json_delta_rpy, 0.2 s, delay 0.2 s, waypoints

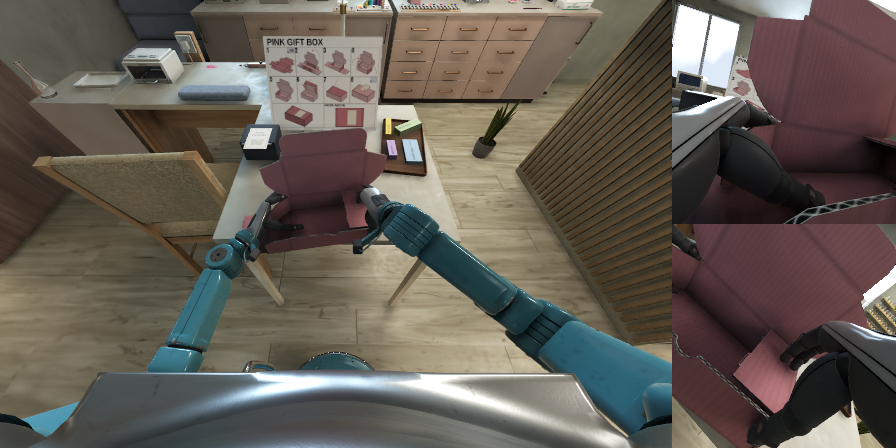R 496 -77 850, 27 5 -96, 94 21 27, 80, tips 15 -2 124, 21 92 125, 4 92 124. L 539 119 809, 40 -84 -38, -87 -22 -44, 86, tips 22 -2 126, 21 -103 125, 4 -103 125. Base. Head 0 56. Camera 147 0 1323, 56 0 -83, 0 -100 0

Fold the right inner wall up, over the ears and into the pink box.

{"right": {"position": {"x": -4.7, "y": -8.1, "z": -3.7}, "rotation": {"roll": -0.7, "pitch": 2.7, "yaw": 7.5}, "grip": 0.87, "thumb": {"thumb_x": 0.5, "thumb_y": -0.9, "thumb_z": 0.0}, "index": {"index_x": 0.0, "index_y": 4.1, "index_z": 0.0}, "middle": {"middle_x": 0.4, "middle_y": 3.8, "middle_z": 1.0}}, "left": {"position": {"x": -0.1, "y": 1.2, "z": -14.7}, "rotation": {"roll": 2.7, "pitch": -0.6, "yaw": -0.3}, "grip": 0.87, "thumb": {"thumb_x": -29.7, "thumb_y": 1.3, "thumb_z": -5.1}, "index": {"index_x": 0.2, "index_y": 5.5, "index_z": 1.9}, "middle": {"middle_x": 0.0, "middle_y": 0.3, "middle_z": 0.0}}, "base": {"forward": 0.2, "left": 0.0, "turn_left": 0.0}, "head": {"pan": -0.1, "tilt": 0.0}}
